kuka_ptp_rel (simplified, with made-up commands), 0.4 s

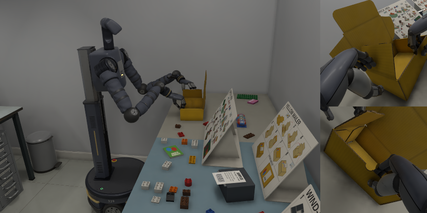R joints 32 27 -52 116 6 -79 47, 526 -70 58, 21 0 -98, 96 18 20, 0, tips 17 44 122, 21 56 125, 6 53 125, -12 49 121, -27 49 109. L joints 22 13 -6 96 62 -66 -30, 587 95 104, 18 -50 -85, -66 58 -48, 51, tips 14 -13 124, 20 -78 125, 4 -80 125, -13 -81 122, -28 -83 109. Torso joints 683. Base. Camera 549 -1775 726, -9 93 -36, 100 8 -5

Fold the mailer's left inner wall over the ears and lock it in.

R: PTP_REL {A1 0.08, A2 -0.04, A3 0.02, A4 0.03, A5 0.07, A6 -0.12, A7 -0.04}
L: PTP_REL {A1 5.38, A2 -0.30, A3 -3.64, A4 -10.59, A5 10.05, A6 -2.73, A7 -15.31}
L: GRIP(50.7)
L: SET_thumb({thumb_x 0.9, thumb_y -1.4, thumb_z 0.0})
L: SET_index({index_x 0.2, index_y 2.3, index_z 0.6})
L: SET_middle({middle_x 0.0, middle_y 1.0, middle_z 0.0})
L: SET_ring({ring_x 0.0, ring_y 1.2, ring_z 0.0})
